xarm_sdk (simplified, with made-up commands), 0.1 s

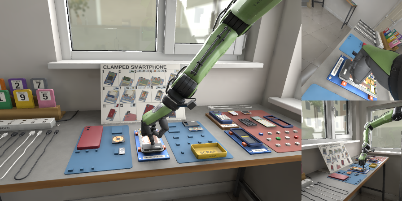R 279 -432 41, 0 0 -100, 100 -1 0, 0, tips 21 44 80, 17 48 125, 6 44 74, -10 40 66. Base. Camera 383 94 375, -16 -93 -32, -99 17 2
arm.set_servo_cartesian([279.2, -432.5, 41.3, 180.0, 0.0, 89.6])
arm.set_gripper_position(0)
arm.move_thumb(20.7, 43.9, 80.4)
arm.move_index(17.3, 48.0, 124.6)
arm.move_middle(6.0, 43.9, 74.2)
arm.move_ring(-10.1, 40.3, 66.1)
base.move(0.0, 0.0, 0.0)

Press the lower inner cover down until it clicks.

arm.set_servo_cartesian([279.8, -432.1, 69.7, 180.2, 0.0, 89.7])
arm.move_thumb(20.7, 44.2, 80.5)
arm.move_index(16.9, 51.2, 125.6)
arm.move_middle(6.0, 43.9, 74.1)
arm.move_ring(-10.2, 39.7, 65.8)
